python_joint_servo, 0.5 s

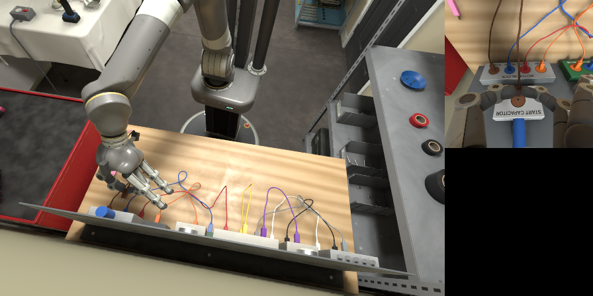R joints -3 12 -18 104 10 47 -134, 662 -86 1023, 46 8 -88, -7 100 5, 6, tips 0 -16 157, 30 120 161, 0 13 159, -30 126 155. Torso joints 644. Base. Camera 760 216 1666, -45 -11 -89, -30 95 3
arm.servo_j([-0.051, 0.206, -0.313, 1.819, 0.178, 0.827, -2.335])
arm.gripper.move(0.006)
arm.move_thumb(0.000, -0.016, 0.157)
arm.move_index(0.030, 0.120, 0.161)
arm.move_middle(0.000, 0.013, 0.159)
arm.move_ring(-0.030, 0.126, 0.155)
torso.move(0.644)
base.move(0.000, 0.000, 0.000)

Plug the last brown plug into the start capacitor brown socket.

arm.servo_j([0.011, 0.240, -0.274, 1.792, 0.268, 0.834, -2.534])
arm.gripper.move(0.000)
arm.move_thumb(0.000, 0.003, 0.144)
arm.move_index(0.030, 0.124, 0.158)
arm.move_middle(0.000, -0.018, 0.136)
arm.move_ring(-0.030, 0.126, 0.156)
